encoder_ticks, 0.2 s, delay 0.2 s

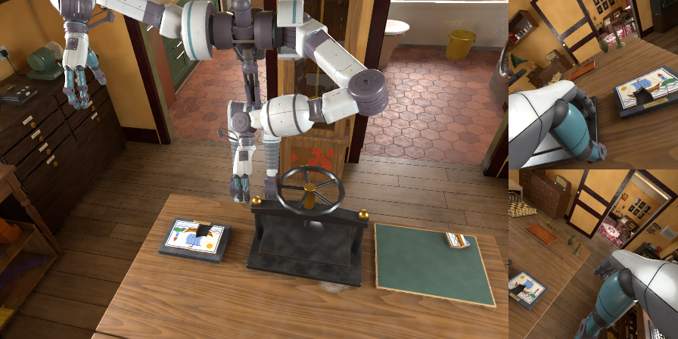R joints 12 115 17 118 98 -61 38, 561 -409 580, 0 0 -100, 100 0 0, 119, tips 21 -14 152, 30 130 154, 6 130 155. L joints 97 35 -114 129 29 -87 114, 543 34 153, 9 1 -100, -99 -13 -9, 72, tips 22 -12 153, 30 -104 155, 6 -104 155. Torso joints 547. Base. Camera 1468 242 1098, -73 -13 -67, -12 99 -6
2183,3355,2238,3394,3166,1354,2477,119,21,-14,152,30,130,154,6,130,155,3147,2441,755,3513,2374,1056,3340,72,22,-12,153,30,-104,155,6,-104,155,547,0,0,2048

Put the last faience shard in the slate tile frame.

2184,3356,2238,3394,3166,1353,2477,119,21,-14,152,30,130,154,6,130,155,3139,2564,768,3591,2434,915,3471,72,22,-12,153,30,-104,155,5,-104,155,547,0,0,2048
